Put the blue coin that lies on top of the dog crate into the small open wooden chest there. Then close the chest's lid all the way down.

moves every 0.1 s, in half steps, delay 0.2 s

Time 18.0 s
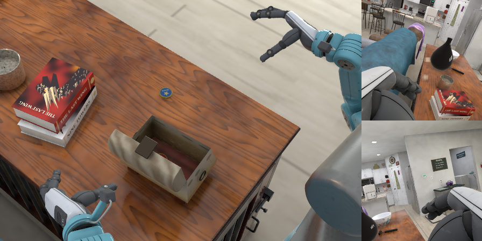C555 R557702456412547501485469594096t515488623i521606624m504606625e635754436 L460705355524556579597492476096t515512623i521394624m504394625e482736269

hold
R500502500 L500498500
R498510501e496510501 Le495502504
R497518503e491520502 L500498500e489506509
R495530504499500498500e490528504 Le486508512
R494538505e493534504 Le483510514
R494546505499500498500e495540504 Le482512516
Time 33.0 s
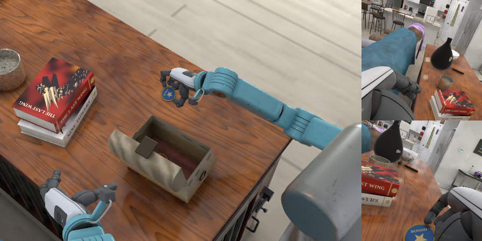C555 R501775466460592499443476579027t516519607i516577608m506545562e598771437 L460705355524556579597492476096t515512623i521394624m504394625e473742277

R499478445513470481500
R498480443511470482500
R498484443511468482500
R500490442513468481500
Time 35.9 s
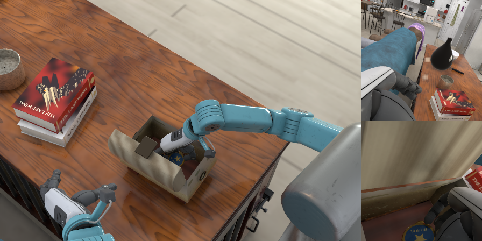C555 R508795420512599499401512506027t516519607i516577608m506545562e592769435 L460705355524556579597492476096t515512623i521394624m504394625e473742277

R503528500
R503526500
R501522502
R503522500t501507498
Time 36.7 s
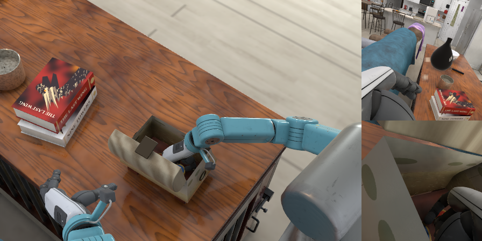C555 R509809420512599499401512506027t517519607i516576608m506545562e596774433 L460705355524556579597492476096t515512623i521394624m504394625e473742277

R500498500t499500500i500499500
R498494501t499499500i500501500
R498488501t499498501i500502500
R497478500t499494504i499505504m500499503
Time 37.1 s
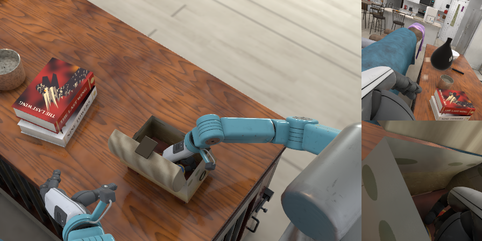C555 R509809420512599499401512506027t517519607i516576608m506545562e596774433 L460705355524556579597492476096t515512623i521394624m504394625e473742277

R497464500i499505505m500498507
R494442500m500499508
R494422500t500498502m500499507
R493404501m500500505
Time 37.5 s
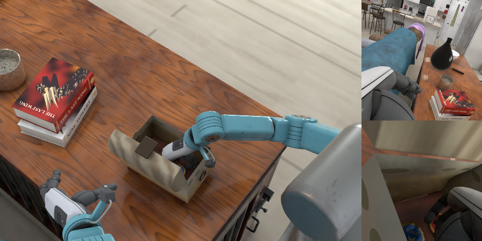C555 R509805420512599499401512506033t516514610i515581611m506544565e595773434 L460705355524556579597492476096t515512623i521394624m504394625e473742277

R492392499
R490388498m500501502
R492390497500498500500e457438514
R489390494504494502500m500500501
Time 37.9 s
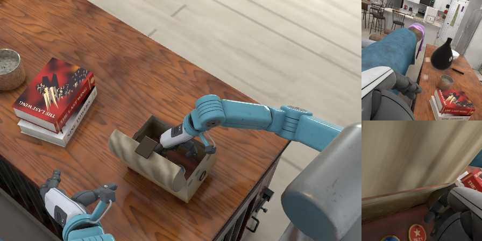C555 R507785420512599499401512506035t516512612i515582613m506543573e589765437 L460705355524556579597492476096t515512623i521394624m504394625e473742277

R488390492507490502500
R488390489508488503500e461424507
R489392488508488503500e471414512
R491404489507488505500e481412514
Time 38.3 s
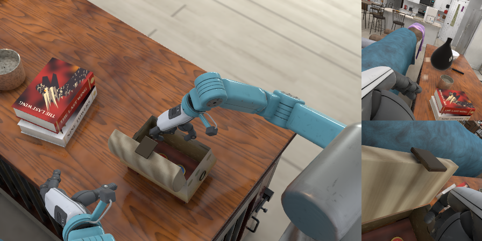C555 R505762419511599503401511502036t516512612i515582613m506544574e579752439 L460705355524556579597492476096t515512623i521394624m504394625e473742277

R491420489505490503500e485426508
R492442494505494503500e487450501
R496464495503496503500
R499484498
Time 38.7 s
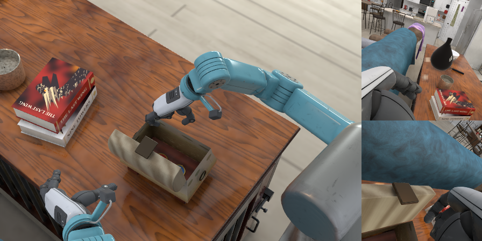C555 R503742417508599509400508494035t516512612i515582613m506543574e574735441 L460705355524556579597492476096t515512623i521394624m504394625e473742277

hold
hold
hold
R500500500t500499501i500501502m500500501
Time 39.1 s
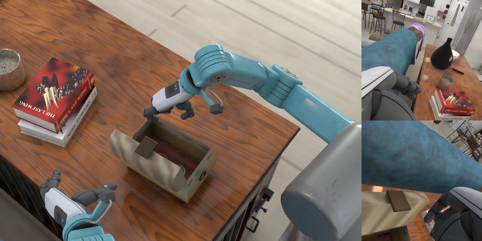C555 R502737417506599510401507493035t516512612i515582613m506543574e573731441 L460705355524556579597492476096t515512623i521394624m504394625e473742277

Rt500495506i501506507m499501511
Rt502487510i503515511m498512532
Rt497481510i504520509m498539547
Rt499482506i505516504m499559538
Rt499488501m500552518
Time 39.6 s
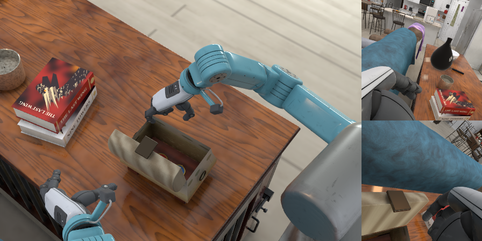C555 R502737417506599510401507493052t517504620i516594623m505547597e573732441 L460705355524556579597492476096t515512623i521394624m504394625e473742277

Rt501496500m500525502
Rt500498499i501500500m500510499
Rt500499500
hold
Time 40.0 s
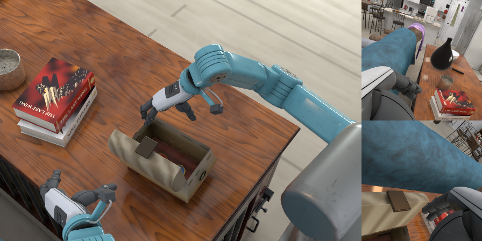C555 R502737417506599510401507493096t515489623i521606624m504603625e573732441 L460705355524556579597492476096t515512623i521394624m504394625e473742277

hold
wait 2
R497500497504494502500t500504501i500496500m500494500
R493502492508488503500
R488504486512482505500i500497500
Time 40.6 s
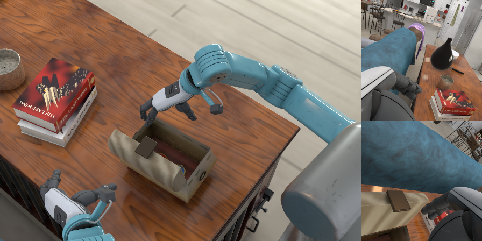C555 R502737417506599510401507492096t515488623i521604625m504606625e573732441 L460705355524556579597492476096t515512623i521394624m504394625e473742277

R484506485515478508500t500504501i500503499m500499500
R481508482519474510500t500508502i500502500m500499501
R482508479521472511500t500501500i500503498
R482508479521470511500t500503500i500504499m500498500
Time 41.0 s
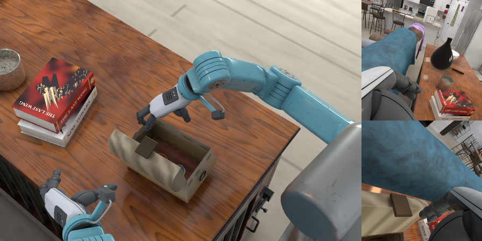C555 R499738415499598520402504479091t515493624i521597627m504600625e573732440 L460705355524556579597492476096t515512623i521394624m504394625e473742277

R482508479521470511500t500505501i500501500m500497500
R482508479521468511500t500498500i500501500m500501500
R482508479521468511500i500500499
R480508480521470511500i500502499
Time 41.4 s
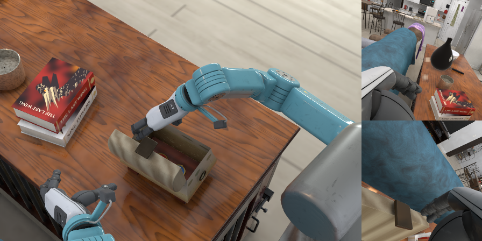C555 R494739411486593533409501459086t515498625i521601626m504598626e572733439 L460705355524556579597492476096t515512623i521394624m504394625e473742277

R480510480521470511500
R481512482521470511500
R483514483521470511500
R484524485521470511500
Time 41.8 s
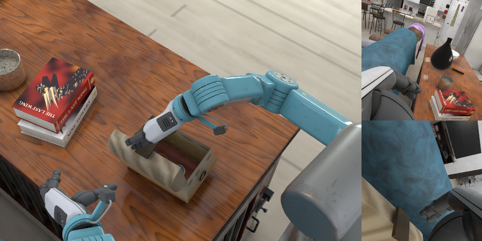C555 R490741407470586542420502440090t515494625i521598627m504600626e571735438 L460705355524556579597492476096t515512623i521394624m504394625e473742277

R487534488519474510500
R495548497514482507500
R504558507507488505500
R509558516497494503500
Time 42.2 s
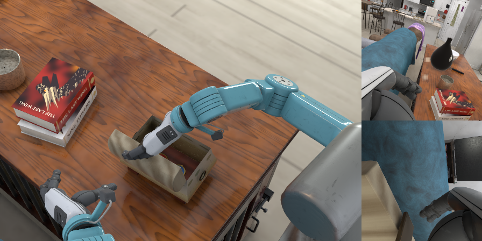C555 R486746404455576546433506426090t515494625i521598627m504600626e572738439 L460705355524556579597492476096t515512623i521394624m504394625e473742277

R513548521490498504500
R518528527480498504500
R521510533471498507500i501503499
R520502535468498506500i501502499
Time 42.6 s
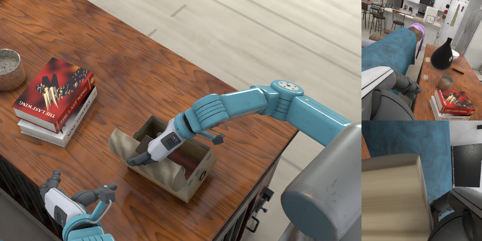C555 R488757407451577542437502423091t515494625i520599626m504600626e579747441 L459705355524556579597492476096t515512623i521394624m504394625e473742277

R519500531471498507500i501504498
R517502528471498507500i501503498
R517502528471498507500i501506497
R517502528474498507500i500504497
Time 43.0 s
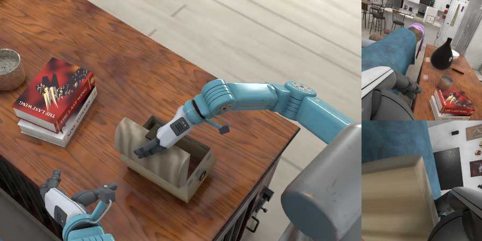C555 R492758413447581524438482423090t515494625i521598627m504600626e589752445 L460705355524556579597492476096t515512623i521394624m504394625e473742277

R517500528476498505500i500507496
R517502528474498507500i500504497
R516504531474498507500i500499500
R518506532474498507500i500497502
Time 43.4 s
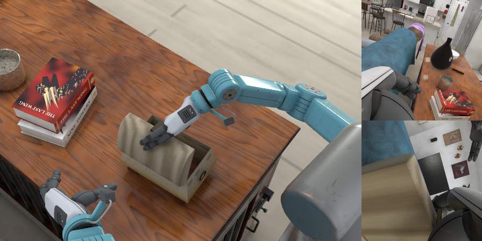C555 R495758418443582507441465428093t515494625i521602624m504601626e598756446 L460705355524556579597492476096t515512623i521394624m504394625e473742277

R518508532473498505500m500499499
R519512534468498506500i500498501
R520518538467498508500
R523524541465498509500
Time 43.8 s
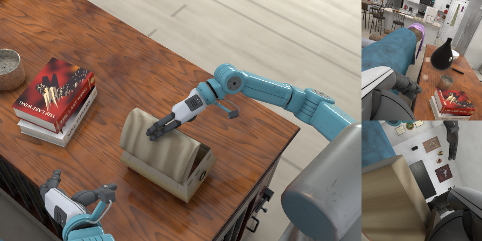C555 R499759424439579490444448436092t515494625i521601625m504600625e605761446 L460705355524556579597492476096t515512623i521394624m504394625e473742277

R521526540463496509500
R517528535465496509500
R515528529470498508500
R513526524476498505500
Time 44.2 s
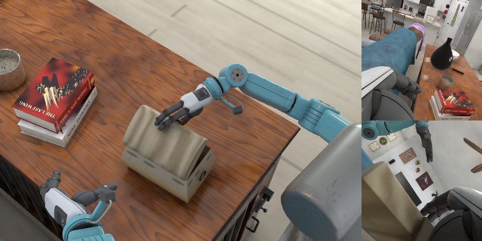C555 R503764432435569469449429451091t515494625i521600625m504600625e610768442 L460705355524556579597492476096t515512623i521394624m504394625e473742277

R510524521480498504500
R507524517481498503500
R505524514481498503500t500500499
R505522512484500503500e496508490
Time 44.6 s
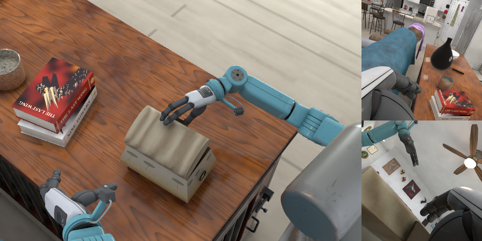C555 R506769436432559456453420463091t515493625i521600625m504600625e610773438 L460705355524556579597492476096t515512623i521394624m504394625e473742277

R504520510489500502500e499504493
R502520506493500501500
R503518503
R503514503
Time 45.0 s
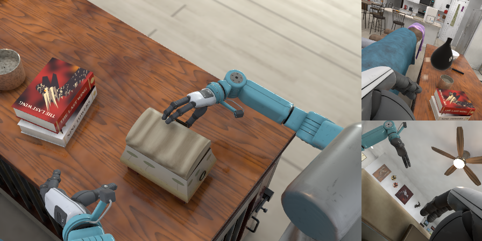C555 R507773438432553450455415472092t515493624i521600625m504600625e609775436 L460705355524556579597492476096t515512623i521394624m504394625e473742277

R501512502500500500500t500501501
R500508500
R500506500t500502501
R500506500
